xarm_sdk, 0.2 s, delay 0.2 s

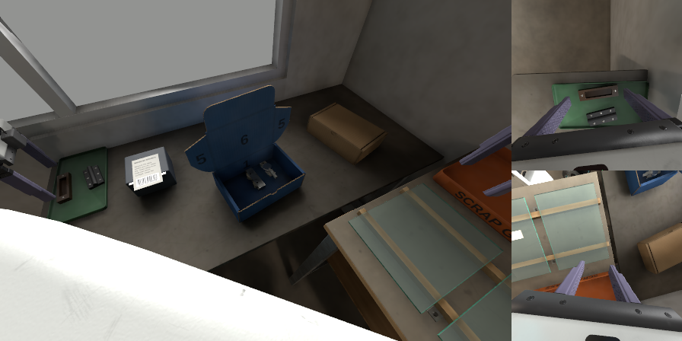R 475 -331 975, 4 9 -99, 93 35 7, 59. L 265 691 814, 0 -1 -100, 66 75 -1, 128. Base. Head 17 53. Camera 141 22 1272, 58 18 -80, 30 -96 0
right.set_servo_cartesian([475.2, -330.5, 975.3, 175.9, -4.2, 110.8])
right.set_gripper_position(393)
left.set_servo_cartesian([265.4, 691.3, 813.6, -179.6, 0.2, 138.4])
left.set_gripper_position(849)
base.move(0.0, 0.0, 0.0)
head.move(17.2, 52.8)

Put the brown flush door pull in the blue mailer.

right.set_servo_cartesian([475.1, -330.6, 974.9, 176.0, -4.2, 110.8])
left.set_servo_cartesian([266.2, 692.0, 808.8, -180.0, 0.0, 138.3])
